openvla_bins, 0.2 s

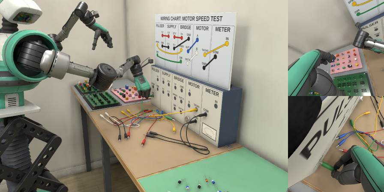R 13 3 1438, 6 74 67, 47 58 -67, 0, tips 14 43 124, 16 54 126, 6 44 67, -10 40 59, -21 40 53. L -228 -271 1348, 2 95 31, -70 23 -67, 96, tips 15 12 123, 21 -106 124, 4 -106 125, -13 -107 122, -28 -104 102. Base. Camera 510, -1 -95 -31

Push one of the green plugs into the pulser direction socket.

131 126 131 128 129 127 0 128 128 128 128 128 128 128 128 127 128 128 128 128 129 127 128 128 128 128 128 128 255 128 128 128 128 128 128 128 128 128 128 128 128 128 128 128 128 128 128
